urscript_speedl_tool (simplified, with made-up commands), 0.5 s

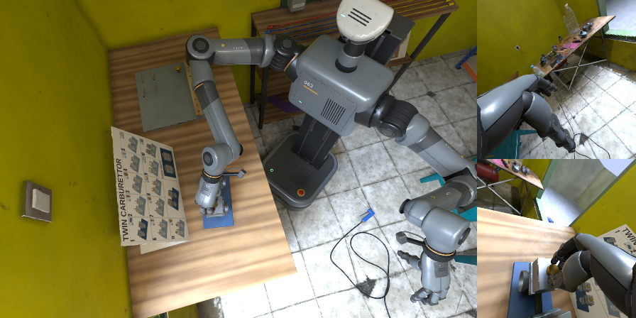R -120 920 213, 1 100 0, -45 0 -89, 20, tips 15 27 124, 25 64 125, 6 62 125, -13 40 60. L 460 825 -19, -1 100 0, -16 0 99, 96, tips 17 13 122, 29 -106 123, 6 -107 125, -18 -107 121. Base. Camera 1064, -3 92 39, 100 3 0

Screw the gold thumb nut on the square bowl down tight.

right: speedl(in_tool([0.000, 0.000, 0.006, -0.01, -0.03, 2.05]), a=5)
right: rq_move(242)
right: set_thumb([0.002, 0.000, 0.000])
right: set_index([0.000, 0.000, 0.000])
right: set_middle([0.000, 0.000, 0.000])
right: set_ring([0.000, 0.002, -0.004])
left: speedl(in_tool([0.000, 0.000, 0.000, 0.00, 0.00, 0.00]), a=5)
left: rq_move(0)
left: set_thumb([0.000, 0.000, 0.000])
left: set_index([0.000, 0.000, 0.000])
left: set_middle([0.000, 0.000, 0.000])
left: set_ring([0.000, 0.000, 0.000])
set_base([0.000, 0.000, 0.000])
